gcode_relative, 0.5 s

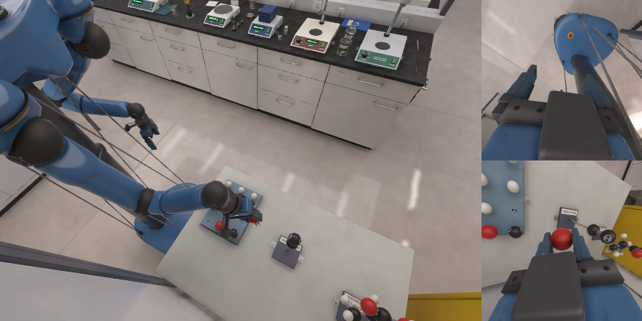R 585 -310 230, 47 -5 -88, 87 -12 47, 40. L 81 216 63, 0 0 -100, 0 -100 0, 94. Base. Camera 576 -557 1002, -3 54 -84, 100 -5 -6

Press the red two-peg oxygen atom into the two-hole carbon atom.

T1 G91 G1 X45.5 Y-28.3 Z36.4 A-22.4 B0.5 C27.2 S29.8
